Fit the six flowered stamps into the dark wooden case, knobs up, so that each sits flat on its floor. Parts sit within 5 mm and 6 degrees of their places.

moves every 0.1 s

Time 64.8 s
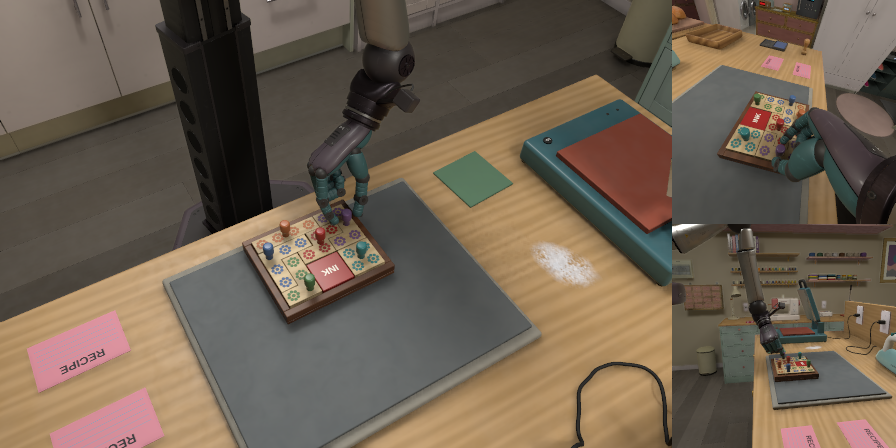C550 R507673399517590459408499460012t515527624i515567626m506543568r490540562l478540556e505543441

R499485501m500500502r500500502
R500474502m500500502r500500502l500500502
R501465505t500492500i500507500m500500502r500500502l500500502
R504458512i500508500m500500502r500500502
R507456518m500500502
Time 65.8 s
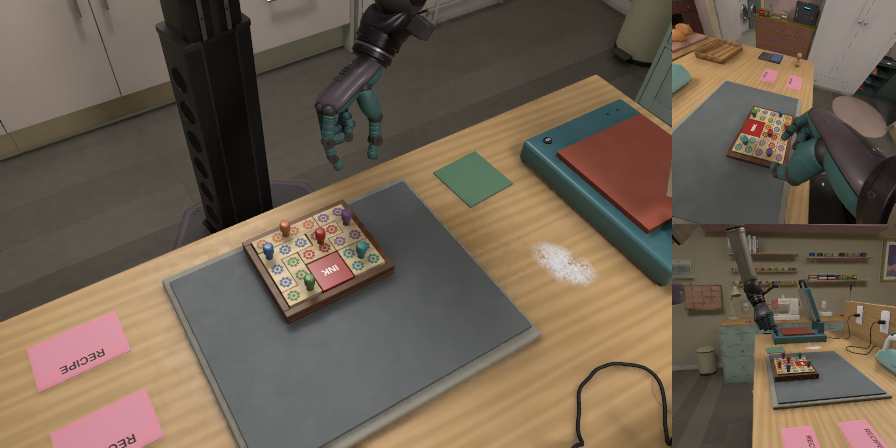C550 R510651407517590459408499460024t515520624i515574626m507543574r490540566l479539560e500523451

hold
hold
hold
hold
hold
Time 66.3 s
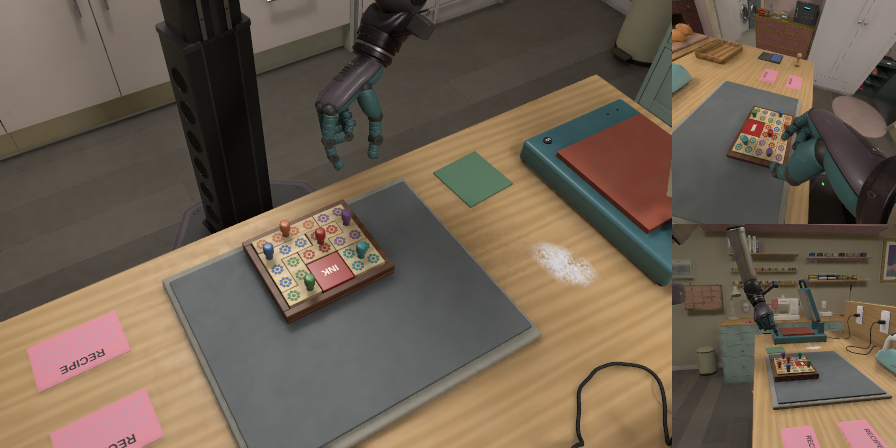C550 R510651407517590459408499460024t515520624i515574626m507543574r490540566l479539560e500523451

hold
hold
hold
hold
hold
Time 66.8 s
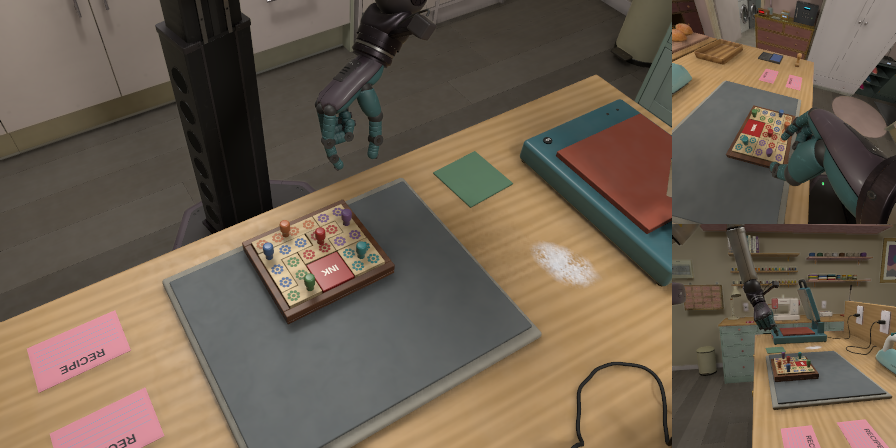C550 R510651407517590459408499460024t515520624i515574626m507543574r490540566l479539560e500523451

done
